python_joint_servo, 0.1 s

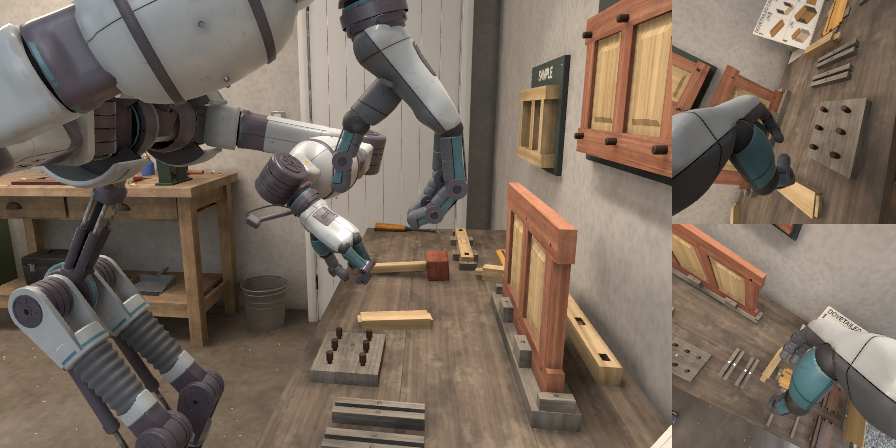R joints 112 73 -60 96 88 -99 22, 658 -502 377, -39 5 -92, 92 2 -39, 70, tips 21 13 153, 33 103 155, 9 104 154. L joints 108 19 -96 128 27 -94 62, 570 -121 140, 33 27 -91, -78 62 -10, 11, tips 24 -36 133, 26 -81 135, 8 -54 93. Torso joints 413. Base. Camera 709 -1045 466, -18 96 -22, 98 18 -2
right.servo_j([1.954, 1.269, -1.046, 1.671, 1.530, -1.729, 0.389])
right.gripper.move(0.070)
right.move_thumb(0.021, 0.013, 0.153)
right.move_index(0.033, 0.103, 0.155)
right.move_middle(0.009, 0.104, 0.154)
left.servo_j([1.879, 0.339, -1.682, 2.227, 0.473, -1.639, 1.079])
left.gripper.move(0.011)
left.move_thumb(0.024, -0.036, 0.133)
left.move_index(0.026, -0.081, 0.135)
left.move_middle(0.008, -0.054, 0.093)
torso.move(0.413)
base.move(0.000, 0.000, 0.000)

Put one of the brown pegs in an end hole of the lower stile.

right.move_thumb(0.022, 0.013, 0.153)
right.move_index(0.034, 0.103, 0.155)
left.servo_j([1.879, 0.284, -1.752, 2.217, 0.426, -1.672, 1.040])
left.move_index(0.026, -0.080, 0.135)
